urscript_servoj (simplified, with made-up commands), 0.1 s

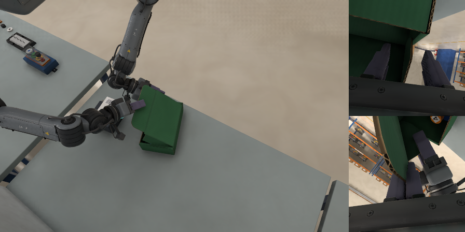R joints -4 29 -16 99 -58 -7 -40, 394 -92 207, 26 82 -52, -70 -21 -68, 7. L joints 49 2 -125 77 -17 -90 154, 408 15 106, 82 22 -53, -28 96 -4, 56. Torso joints 650. Base. Camera 772 -413 932, -28 40 -87, 89 46 -7
right: servoj([-0.0703, 0.5118, -0.2753, 1.7314, -1.0052, -0.1191, -0.6969])
right: rq_move(236)
left: servoj([0.8604, 0.0338, -2.1820, 1.3416, -0.2934, -1.5735, 2.6817])
left: rq_move(103)
set_torso([0.650])
set_base([0.000, 0.000, 0.0000])

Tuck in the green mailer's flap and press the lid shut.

right: servoj([-0.0732, 0.5126, -0.2743, 1.7306, -1.0044, -0.1173, -0.6998])
right: rq_move(238)
set_base([0.000, 0.000, -0.0002])
